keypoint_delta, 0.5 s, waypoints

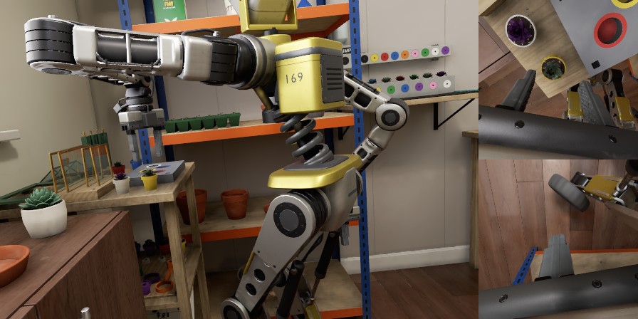R 318 505 1062, 0 99 -14, -98 -3 -21, 0. L -263 107 875, 0 100 0, 69 0 73, 61. Base. Camera 1033, -2 17 99, 99 10 0

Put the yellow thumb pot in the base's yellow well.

R500500500504500501496500499 L496528491500500499500499500 B500500500
